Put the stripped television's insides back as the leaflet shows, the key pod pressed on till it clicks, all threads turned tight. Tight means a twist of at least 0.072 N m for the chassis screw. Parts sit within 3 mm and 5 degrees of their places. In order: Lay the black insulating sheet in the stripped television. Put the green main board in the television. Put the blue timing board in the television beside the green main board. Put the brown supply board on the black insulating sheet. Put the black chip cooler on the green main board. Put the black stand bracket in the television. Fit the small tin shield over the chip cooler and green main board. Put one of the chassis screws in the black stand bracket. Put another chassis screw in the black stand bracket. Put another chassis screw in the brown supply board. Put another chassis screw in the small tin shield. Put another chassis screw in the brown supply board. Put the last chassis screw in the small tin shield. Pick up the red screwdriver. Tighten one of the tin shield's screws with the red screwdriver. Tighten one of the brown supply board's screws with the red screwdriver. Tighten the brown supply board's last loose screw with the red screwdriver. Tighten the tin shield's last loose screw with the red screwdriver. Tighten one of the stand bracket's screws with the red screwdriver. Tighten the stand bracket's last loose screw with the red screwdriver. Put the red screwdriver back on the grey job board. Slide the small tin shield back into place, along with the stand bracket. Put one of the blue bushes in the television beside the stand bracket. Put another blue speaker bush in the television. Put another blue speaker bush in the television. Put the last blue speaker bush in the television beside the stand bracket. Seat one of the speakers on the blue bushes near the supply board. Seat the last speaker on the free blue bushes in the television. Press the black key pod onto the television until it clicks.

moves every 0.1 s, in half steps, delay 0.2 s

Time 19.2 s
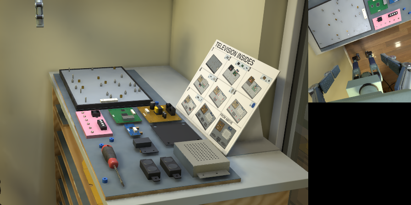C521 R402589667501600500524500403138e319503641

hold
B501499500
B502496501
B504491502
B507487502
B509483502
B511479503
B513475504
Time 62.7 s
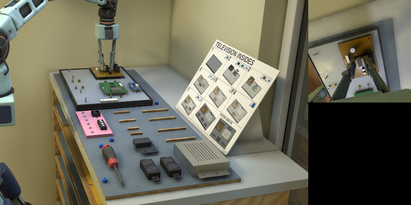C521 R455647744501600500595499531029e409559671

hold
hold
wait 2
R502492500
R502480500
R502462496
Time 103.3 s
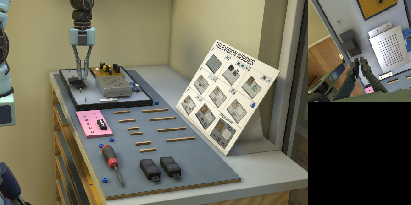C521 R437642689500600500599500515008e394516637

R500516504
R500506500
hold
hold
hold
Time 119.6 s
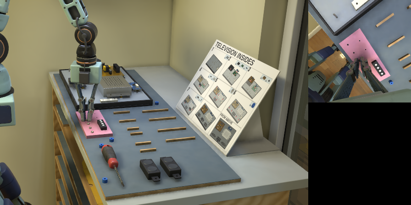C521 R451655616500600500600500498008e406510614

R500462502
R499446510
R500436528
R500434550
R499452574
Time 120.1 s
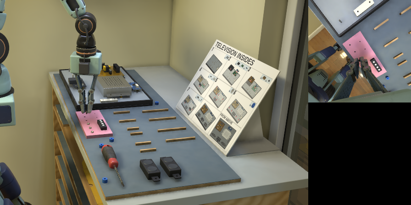C521 R451644619501600500600499498008e396506608

R499472592
R499490604
R498498606
R498500606
R498500606502502500500e508516558
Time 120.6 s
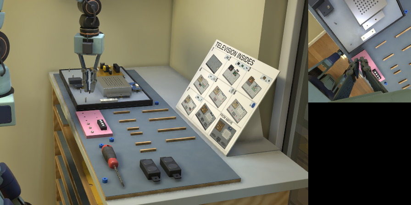C521 R450636644500600499600500498008e394507613

R499500604e506518558
R500500606e506522556
R499502604e508524556
R498502606e508526556
R498500606e506530556
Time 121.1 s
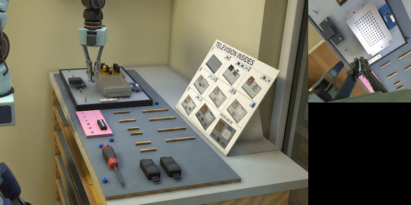C521 R450636673500600499600500497008e396513630

R498500606e506534556
R499500604e506536556
R499502604e506540556
R499504604e508544558
R499510602e510550557
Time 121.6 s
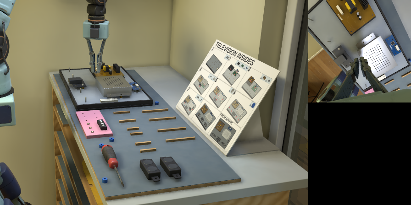C521 R449636702500600499600500497008e398523646

R498526588e510552551
R499540568
R501540540
R501534518
R500518504
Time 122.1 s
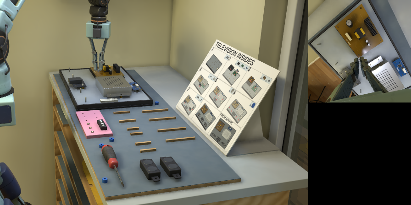C521 R449644723500600499600500497008e401537660

R500506500
R500502498502500500500
hold
hold
hold
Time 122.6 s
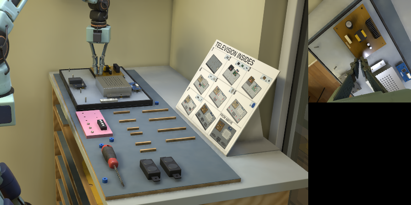C521 R449647724500600501600500497008e401538661

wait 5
R502504502
R502508502
R500512500
R498510498
R500500500
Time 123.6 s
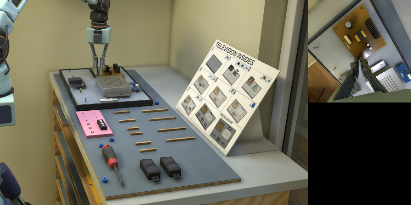C521 R449648724500600501600500497008e402538661

hold
R500500500
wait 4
R498500500
R498498498500498498500
R498502498
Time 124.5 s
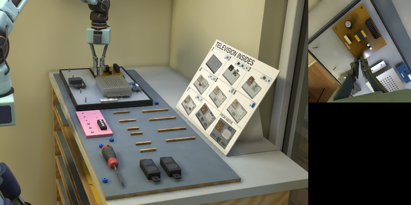C521 R449648724500600501600500497008e402538661

R498506500
R500506500
R500500498
hold
hold
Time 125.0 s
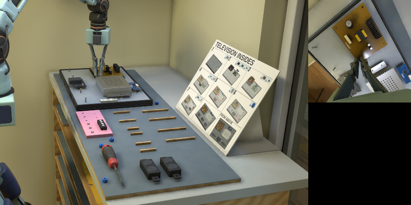C521 R448648724501600501600499498008e401538661

hold
hold
hold
R500500500
hold
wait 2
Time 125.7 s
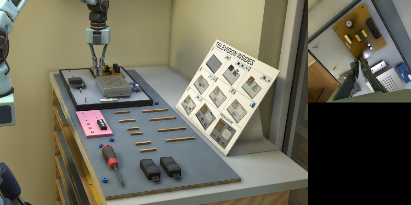C521 R448648724501600501600499498008e401538661

R500500500500500500509
hold
hold
hold
hold
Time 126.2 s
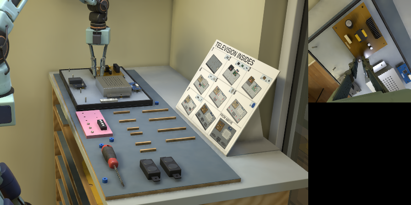C521 R448648724501600501600499498017e401538661

hold
R500488500
R500476498
R501462488
R502456470
R502460440
R502474414500500502500
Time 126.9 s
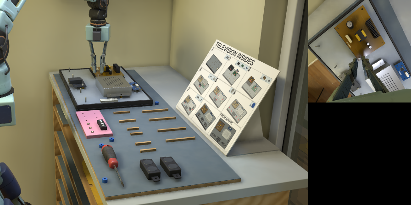C521 R449642722501600501600499498017e400533657

R503488402
R505496395
R504498393
R503498396e488464447
R502500394
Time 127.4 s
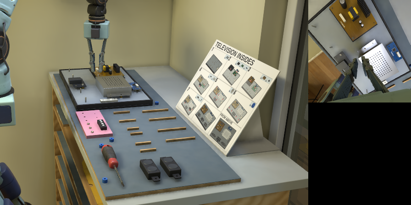C521 R450637697501600502600500498017e398519641

R503500398
R505500395
R505500395
R505500395
R505500397
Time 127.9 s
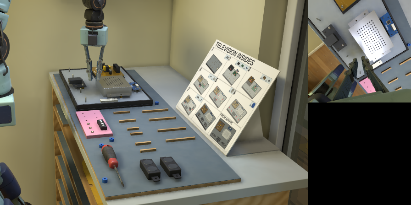C521 R451637668501600502600500498017e396511624

R503500398
R505500395
R505500395
R505500395
R503502398
